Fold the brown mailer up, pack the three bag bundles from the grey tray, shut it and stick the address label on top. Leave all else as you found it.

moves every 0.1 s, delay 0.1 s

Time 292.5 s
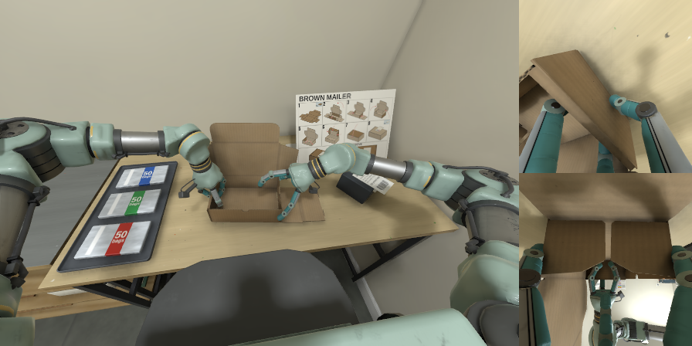C545 R509615340419559500471459413135t500409642i580551639m464521650e616575303 L462628342511599500401511506020t500515648i525485648m491494642e399548305

Rt499509504i489484508m484509500
Rt499509504i491487507m485509499
Rt499509504i492490506m488507498
Rt499509504i492492505m491505498
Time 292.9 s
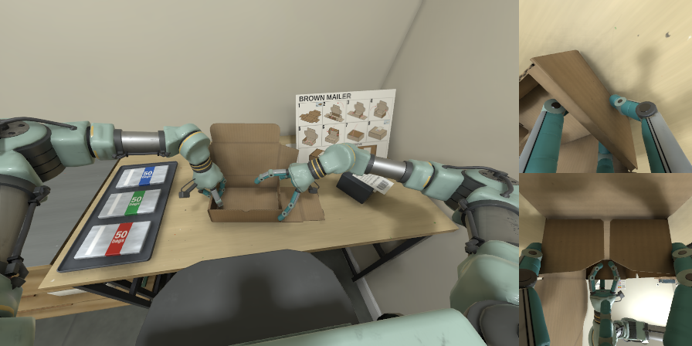C545 R508615340419558500471459413142t500406640i583548638m447531649e616575303 L462628342511599500401511507019t500515648i525486648m492495641e399547305

Rt500508504i492494505m493504498
hold
Rt500509505i489493507m499500500 L503498499500500500500
Rt500512506i485490509m506496501 L504498499500500504500
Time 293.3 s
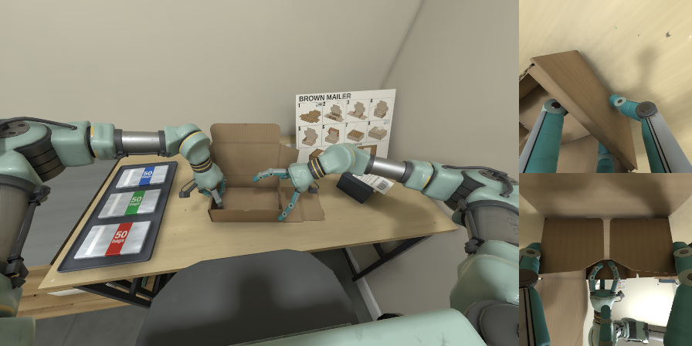C545 R508615340419558500471459413142t500406640i584548638m440535648e616575303 L462628342511599500401511506019t500515648i525486648m492495641e400547305

Rt500518507i478485511m516491502 L505499499500500507500
Rt500525509i468479513m526485501 L506499498501501509500
Rt500526509i465477513m524486500 L506500498501501508500
Ri467476513m515491500 L505499498501501506500
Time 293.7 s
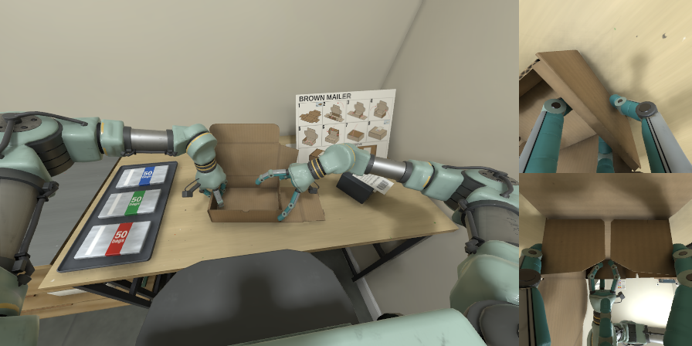C546 R508615340419558500471459413133t500411642i580551639m466520649e616575303 L462628342500600500400500507018t500516649i525486648m494496640e405545308

Rt500518507i475477512m500500501 L504498499500500503500
Rt499512505i483480510m487508501
Rt499509504i487482509m482511500
Rt499508504i490484508m482510499
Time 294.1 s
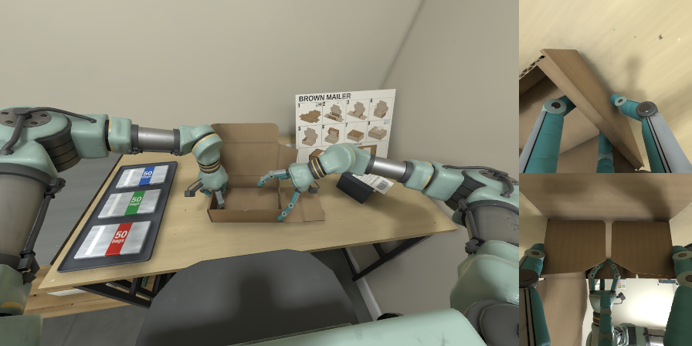C545 R508615340419558500471460413142t500407641i581550639m457525650e616575303 L463628342498600500400498506018t500516649i525486648m494496640e407544309

Rt499509504i491488507m486508498
Rt500509504i492491506m490506498 L503498498
Rt500508504i493493505m492505498 Li493504501
Ri493494505m494504499 Li486508494
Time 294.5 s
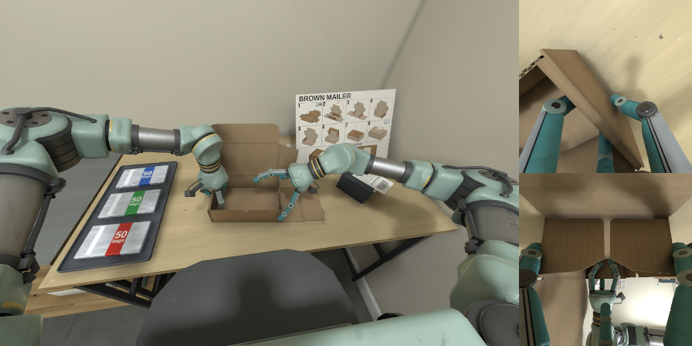C545 R508615340419558499471459413142t500407640i584549638m443533648e616575303 L463628342498600500400498506017t500516649i524486649m494496640e407544309

Ri492493506m497502499 Li486508494
Rt500510505i489492507m502499500 Li486508493
Rt500514507i482488510m510494502 Li487508492
Rt500520508i474483512m520488502 Li487508492
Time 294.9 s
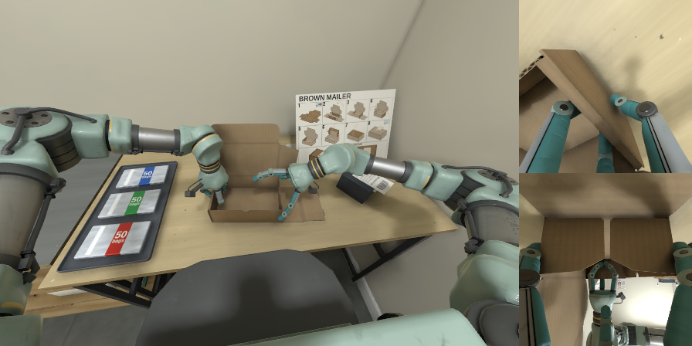C545 R508615340419558499471459413142t500407641i584549638m443533648e616575303 L463629342498600500400498506005t500516649i508495642m494496640e407544309

Rt500526509i465477513m527484500 Li488508491
Ri466476513 Li488508491
Rt500521508i471476513m509495500 Li489507492
Rt500515506i479477511m493504501 Li489507492
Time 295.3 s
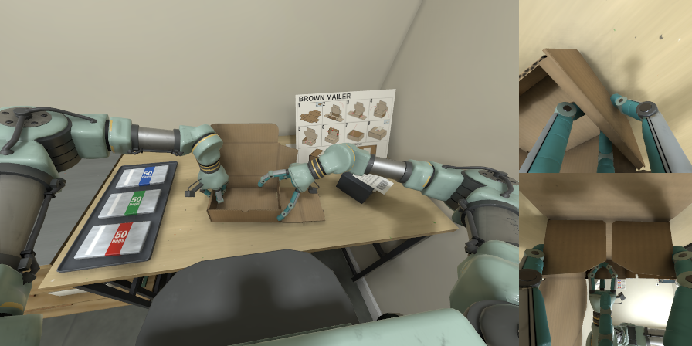C545 R508615340419558500471460413132t500411642i579552639m468519649e616575303 L463628342498600500400498506004t500517649i505496641m494497640e407544309

Rt499510504i485480510m484509501
Rt499509504i488482509m482510500 Li489507492
Rt499508504i490486508m484509499
Rt499508504i491489506m488507498
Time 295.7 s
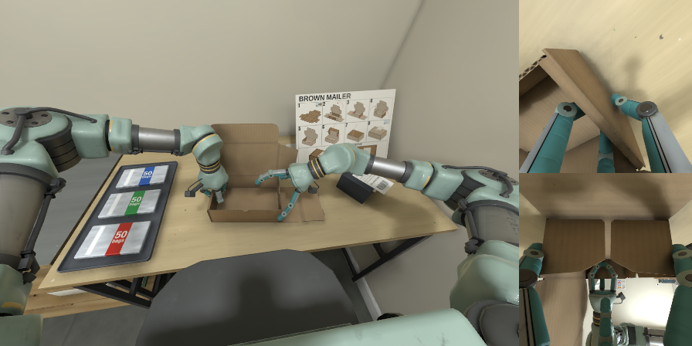C545 R508615340419558500471459413142t500407640i582550638m450529650e616575303 L463629342498600500400498506004t500517649i505496641m494497640e407544309

Rt500505503i495495504m498501500
Rt500502501i499500501m507496501
Rt500500501i500502499m507496501
Rt500499500i500502499m504498501
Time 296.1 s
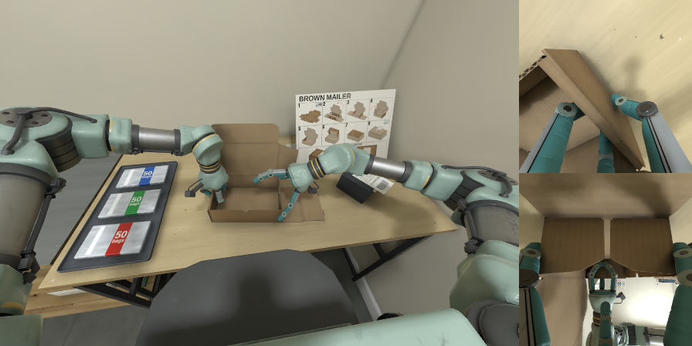C545 R508615340418558499472459413142t500404639i585551637m450529650e616575303 L463628342498600500400498507004t500517649i505496641m494497640e407544309

Rt500498500i501502498m499501501
Rt500499499i504502496m490506501
Rt500497496i512505490m471517491
Rt500492490i512504490m464521483
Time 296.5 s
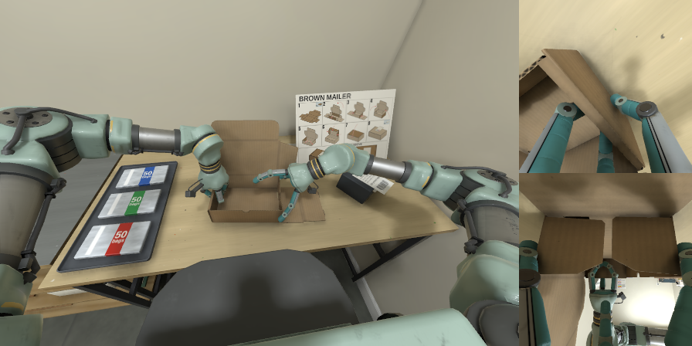C545 R508615340418558500471459413142t500398635i591554631m434538648e616575303 L463628342498600500400498507004t500516649i505496641m494496640e407544309

Rt500492490i507502495m470517483
Rt500496493i504501497
Rt500502501i503501498m492504494
Rt500502503
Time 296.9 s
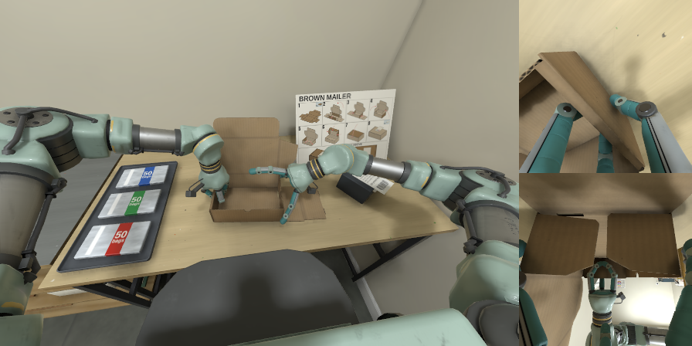C545 R507615340418557499472459413142t500394628i595555629m411551634e615576304 L464628342498600500400498507004t500516649i505495641m493496640e408544309

Rt500502503
Ri497498502m499501499
R502499499i495497504
R507498499
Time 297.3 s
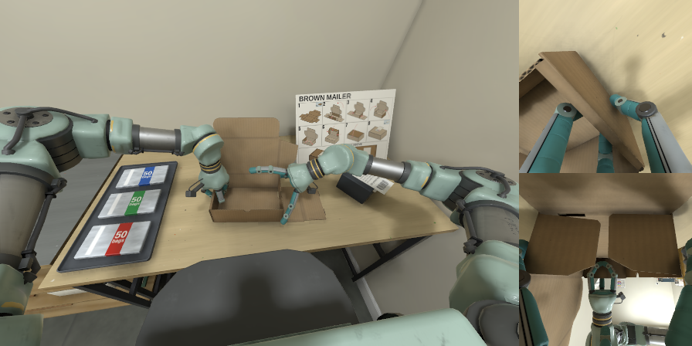C546 R508615340418557499472459413142t500396631i592553631m410552632e615576303 L464628342498600500400498507004t500516649i505495641m493496640e408544309

R514497499
R520496499i499499501
R524496498
R527495499
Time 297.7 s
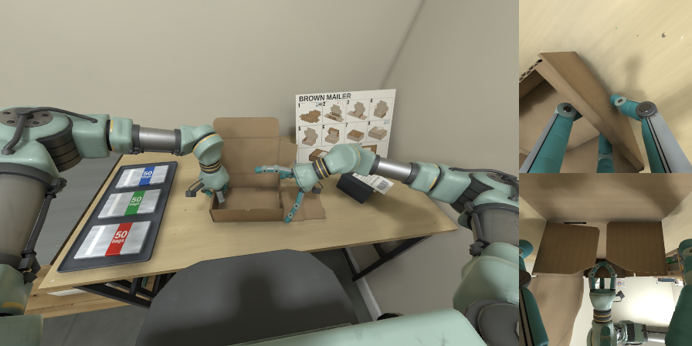C545 R514615340418557499472459413142t500396631i591552632m410552632e619575300 L464628342498600500400498507004t500516649i505495641m493496640e407544309

R526492495500500499500i499500500
R523486489500500497500
R519480481500500495500
R516475475501500493500
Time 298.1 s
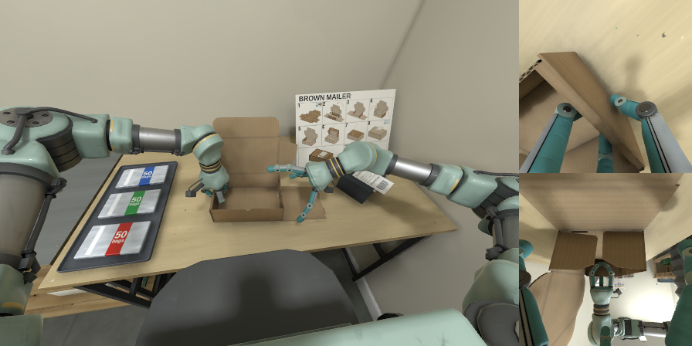C546 R522611337420559500471460413142t500396631i590552633m410552632e625571294 L463628342498600500400498507004t500516649i505495641m493496640e407544309

R512477476501500493500
R507485484
R502493493
hold
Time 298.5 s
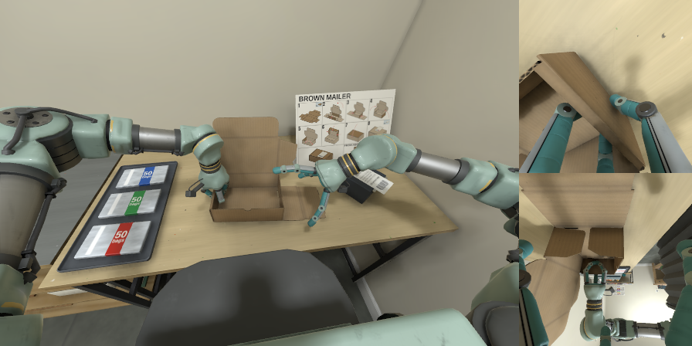C545 R526606331423564500468462413142t500396631i590552633m410552632e628566290 L463628342498600500400498507004t500516649i505495641m493496640e407544309

hold
hold
hold
R495491494500500497500t500507506i493496505m507496505
R489484489500499494500t500512509i489494508m511494508
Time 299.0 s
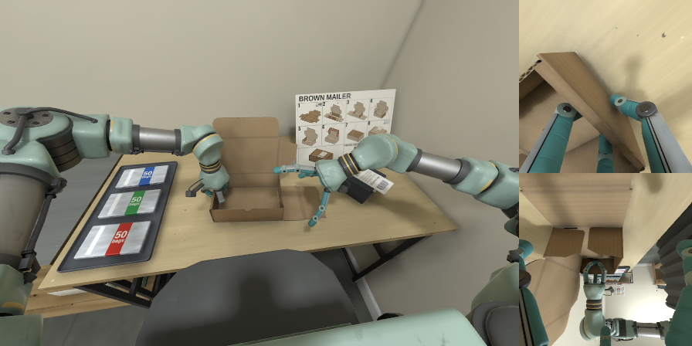C545 R526605331423564500468462413142t500396631i589552633m410552632e628566291 L463628342498600500400498507004t500516649i505495641m493496640e407544309

R480475482503497487500t500512509i490494508m510494508
R476474479506495482500t500511508i490494508m510494508
R478478482509494483500t500510506i490494507m510494507
R484486487508494487500t500509506i490494506m511494506
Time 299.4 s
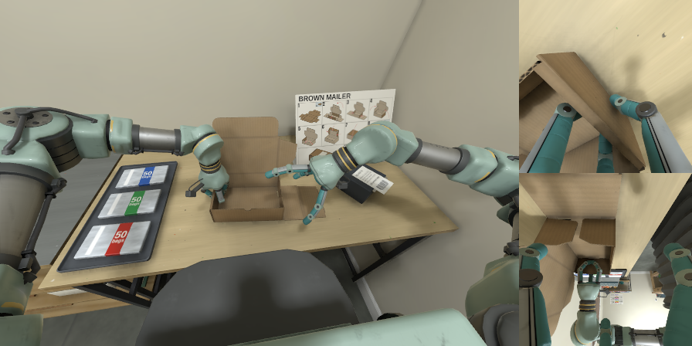C545 R519598325436577501467473410142t500412643i576544643m423544643e622559300 L463628342498600500400498507004t500516649i505495641m493496640e407544309

R490493491507494490500t500509504i490494504m511494504
R491496493507494490500t500507502i491495502m509495502
R490497493508493490500t500507500i489494500m511493500
R489497493509493489500t500506499i490494499m510494500
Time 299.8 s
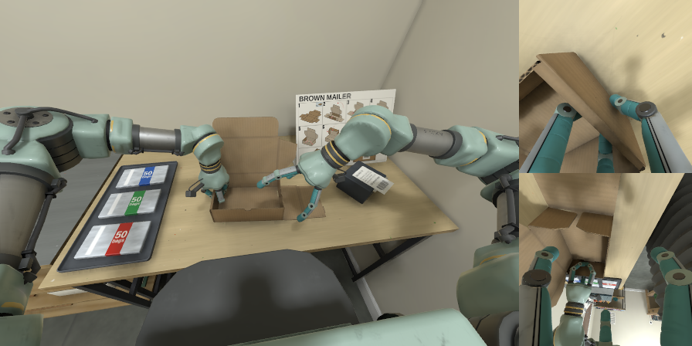C545 R516596323445583503470484406137t500421647i566538647m434538647e616554306 L463628342498600500400498507004t500516649i505495641m493496640e407544309

R489497492510492489500t500506500i491495500m510494500e477480519
R488497492510492488500t500509500i490494500m511494500
R488498492510491488500t500509500i489494500m511494500
R488499492510491488500t500509500i491495500m509495500
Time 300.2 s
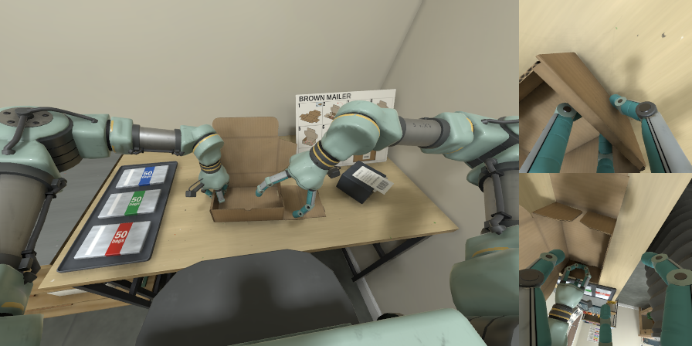C545 R513596321458590509479500402107t500433647i551530647m449529647e607547313 L464628342498600500400498507004t500515649i505495641m493496640e408544309

R488499493511491488500t500508500i496498500m504497500
R489499492511491487500t500508500i498498500m502499500
R488499492511491487500t500509500
R488499492510491488500t500501500i495497500m505497500
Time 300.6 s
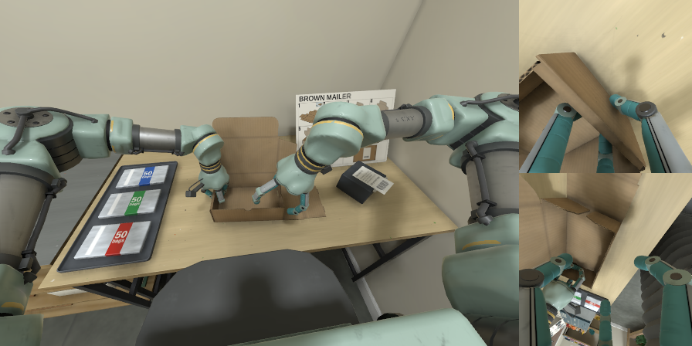C546 R510596319468594516490513401095t500441647i547527647m453527647e596539319 L464628342498600500400498507004t500515649i505495641m493496640e408544309

R488499492510492489500t500508500i484491499m516491499
R489499493510492490500t500500499i499500500m501499500
R489500493509493490500t500503500i504502500m496502500
R489500493509493491500i508505500
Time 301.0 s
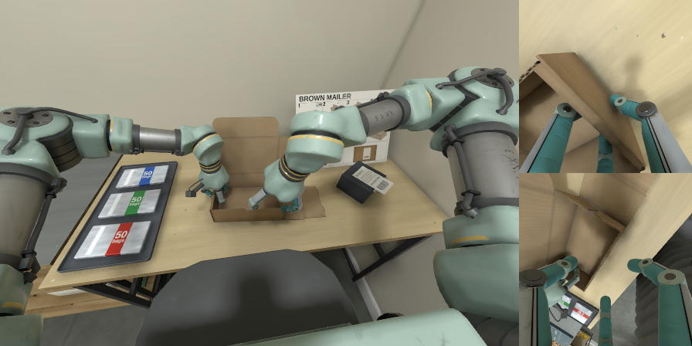C545 R506596317479595525502526403080t500447647i539523647m461523646e583532323 L464628342498600500400498507004t500515649i505495641m493496640e408544309

R489501492508494491500t500501500
R487502492509493492500
R477506489511492492500m499501500
R467510485513491493500
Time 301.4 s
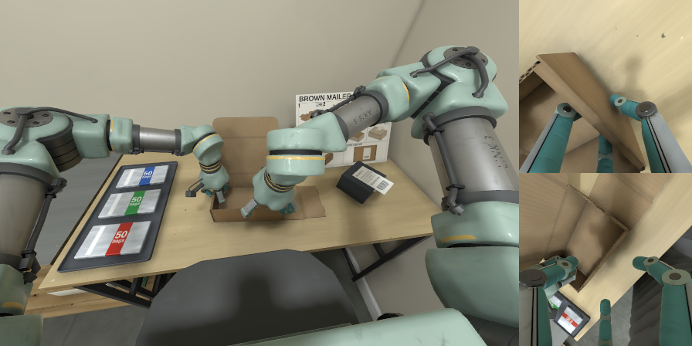C545 R502597315487593533513535407089t500447647i545526646m455526647e568526326 L464628342498600500400498507004t500515649i505495641m493496640e408544309

R459515483513492496500
R457517483511493499500
R458518485510494502500e435506497
R461518487509495503500e442507494
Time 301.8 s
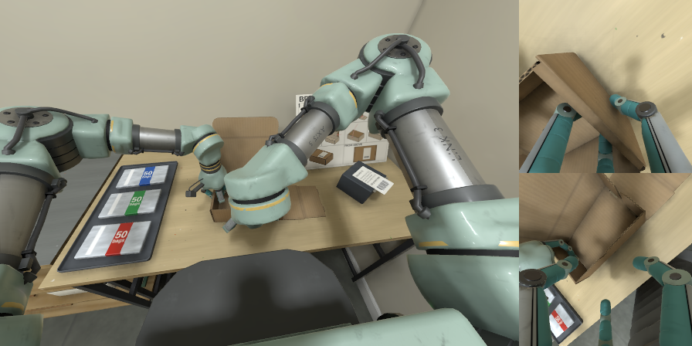C545 R489602310487588545524547415089t500447647i546526646m454526647e542526326 L464628342498600500400498507004t500515649i505495641m493496640e408544309

R467517491508496503500
R473516495506497502500
R479513500505498502500
R484511503505498502500
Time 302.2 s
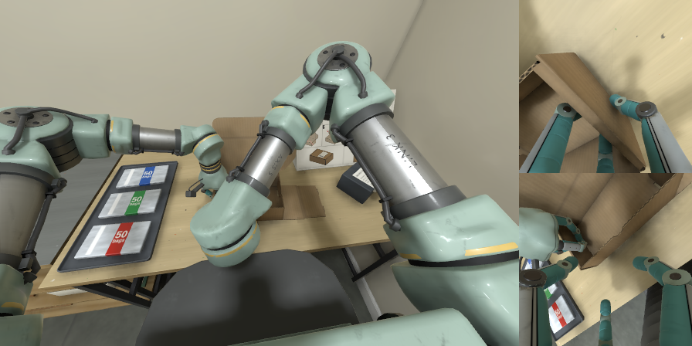C545 R477609308483583553526555421089t500447647i546526646m454526647e527529324 L464628342498600500400498507004t500515649i505495641m493496640e408544309

R487511505505498502500
R488511506504498502500
R488511507504499502500
R488511507504499502500
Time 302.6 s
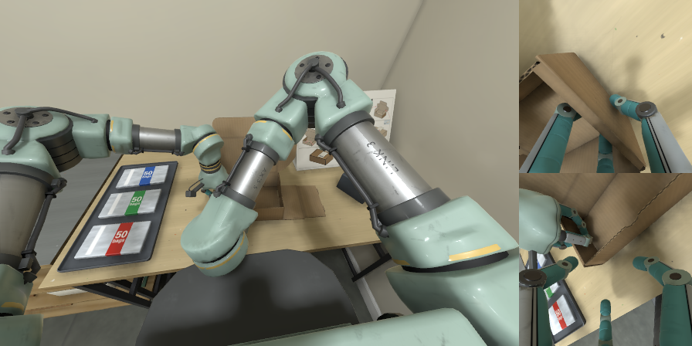C545 R471613310480580557527560425089t500447647i546526646m454526647e522532323 L464628342498600500400498507004t500515649i505495641m493496640e408544309

R488511508504499501500
R488511507504498501500
R492507505
hold
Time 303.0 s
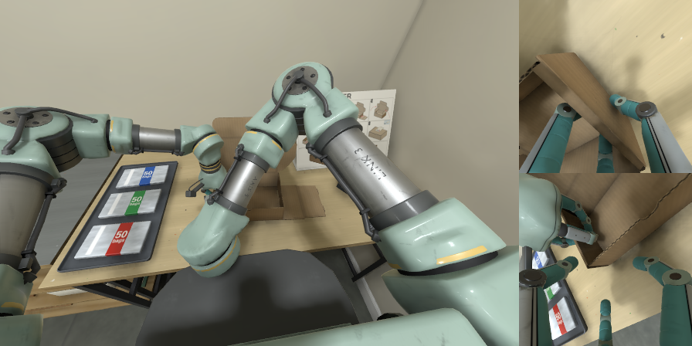C545 R467617313478577560527564428089t500447647i546526646m454526647e518535322 L464628342498600500400498507004t500515649i505495641m493496640e408544309

hold
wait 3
R502499499
R503499499
hold
